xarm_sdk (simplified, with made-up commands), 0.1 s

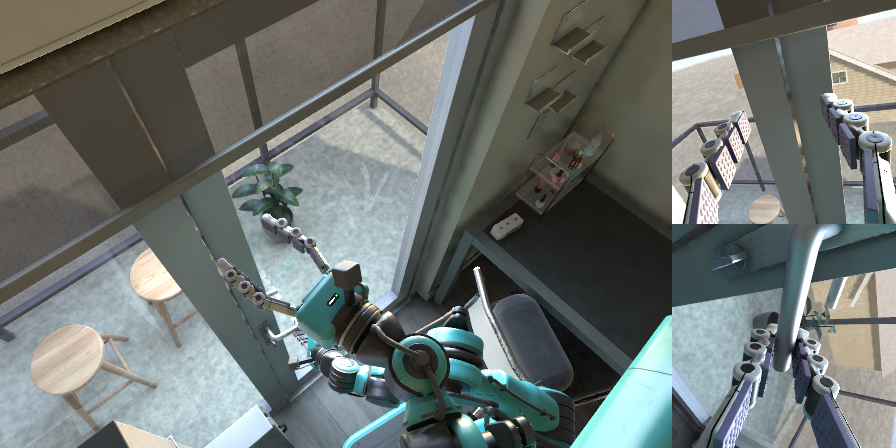R 547 171 822, 83 11 -55, 55 -40 73, 15. L 422 233 1552, 93 38 0, 38 -93 0, 70. Camera 117 274 2088, 45 -25 -86, -50 -87 -1
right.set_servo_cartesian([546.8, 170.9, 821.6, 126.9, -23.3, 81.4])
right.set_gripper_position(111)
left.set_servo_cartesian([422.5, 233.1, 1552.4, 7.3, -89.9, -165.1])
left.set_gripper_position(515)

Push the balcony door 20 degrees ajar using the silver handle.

right.set_servo_cartesian([556.2, 178.4, 817.1, 128.0, -24.9, 79.8])
right.set_gripper_position(2)
left.set_servo_cartesian([422.2, 233.3, 1552.5, 28.6, -89.9, -186.4])
